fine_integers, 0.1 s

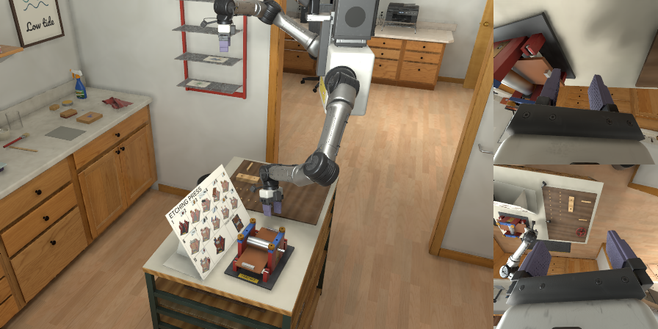R 544 -87 699, 0 0 -100, 0 -100 0, 94. L 301 378 109, -10 38 -92, -75 -64 -18, 49. Base. Camera 345 1841 1195, 4 -86 -50, -100 -5 1
54414,-8659,69937,31415,5,-3,9400,30110,37794,10914,-25716,11322,3595,4864,0,0,0

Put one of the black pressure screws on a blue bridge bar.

54422,-8657,69923,31420,6,2,9400,30261,35463,10656,-24115,12385,4463,4864,8,11,1
